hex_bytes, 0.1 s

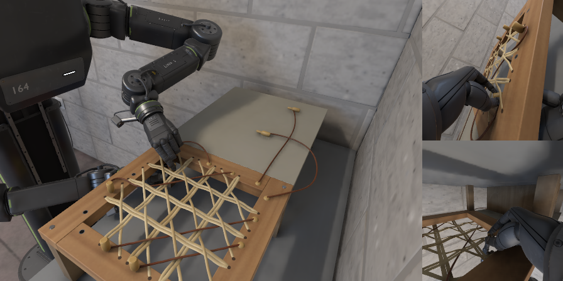R -83 405 443, 60 -65 -47, 79 37 49, 0, tips 13 31 104, 14 46 105, 6 37 61, -8 33 54, -17 33 49. L -76 374 449, 44 88 -18, -29 33 90, 4, tips 13 -27 104, 13 -48 105, 6 -38 52, -9 -35 47, -18 -35 43. Base. Camera 1261, 2 56 83, 100 -3 0

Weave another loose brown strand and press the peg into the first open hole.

800800800800800800FFF7FF7E380A80081E8088008017F28008007EE800800800800800800800800800FFF800800800800800800800800800800800800800800800800800800
